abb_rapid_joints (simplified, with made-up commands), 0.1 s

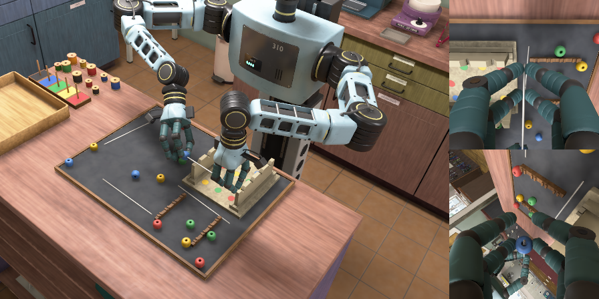R joints 95 45 -100 120 -130 38 80, 518 2 137, 56 59 -58, -71 -1 -71, 16, tips 19 -16 131, 19 16 131, -19 17 131, -19 -17 131. L joints 95 37 -84 88 -88 101 51, 516 172 143, 0 5 -100, 100 0 0, 0, tips 19 8 131, 19 -8 131, -19 -8 130, -19 7 131. Torso joints 684. Base. Camera 1174 576 949, -62 -41 -67, -61 79 8
T_ROB_R: MoveAbsJ [94.8,45.1,-100.1,119.9,-129.6,37.8,79.9], v10, fine, tool0;
T_ROB_R: g_MoveTo 16.0;
T_ROB_R: Set_thumb [18.7,-16.1,130.8];
T_ROB_R: Set_index [18.6,16.1,130.8];
T_ROB_R: Set_middle [-18.6,16.9,131.4];
T_ROB_R: Set_ring [-18.6,-17.0,131.4];
T_ROB_L: MoveAbsJ [95.1,37.2,-84.3,88.5,-88.0,101.0,51.3], v10, fine, tool0;
T_ROB_L: g_MoveTo 0.0;
T_ROB_L: Set_thumb [18.5,8.0,130.9];
T_ROB_L: Set_index [18.6,-7.7,130.9];
T_ROB_L: Set_middle [-18.6,-8.1,130.5];
T_ROB_L: Set_ring [-18.6,7.4,130.8];
Set_torso [683.8];
Set_base [0.0,0.0,0.0];

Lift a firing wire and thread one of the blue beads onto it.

T_ROB_R: MoveAbsJ [92.6,37.3,-98.0,116.4,-133.2,41.4,84.5], v400, fine, tool0;
T_ROB_R: g_MoveTo 16.1;
T_ROB_R: Set_thumb [18.7,-16.3,130.9];
T_ROB_R: Set_index [18.6,16.6,130.9];
T_ROB_R: Set_middle [-18.6,6.9,128.4];
T_ROB_R: Set_ring [-18.6,-8.0,128.4];
T_ROB_L: MoveAbsJ [95.2,37.3,-84.4,88.6,-87.9,100.9,51.3], v10, fine, tool0;
T_ROB_L: Set_thumb [18.5,4.5,129.2];
T_ROB_L: Set_index [18.6,-1.8,128.3];
T_ROB_L: Set_middle [-18.6,-3.2,128.1];
T_ROB_L: Set_ring [-18.6,1.7,128.3];
